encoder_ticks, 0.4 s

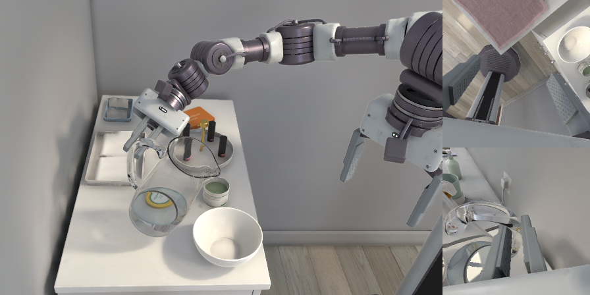R joints 34 66 -29 67 -30 19 32, 666 -529 229, 88 32 -34, 44 -80 40, 16. L joints 136 -16 -129 76 -45 54 -172, 506 -103 363, 0 0 -100, 0 -100 0, 104. Torso joints 810. Camera 1019 55 771, -58 -55 -60, -74 66 10
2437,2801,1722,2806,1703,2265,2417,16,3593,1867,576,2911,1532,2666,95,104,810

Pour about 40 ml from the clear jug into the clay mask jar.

2418,2757,1771,2787,1715,2153,2573,0,3595,1870,578,2915,1531,2664,96,104,809
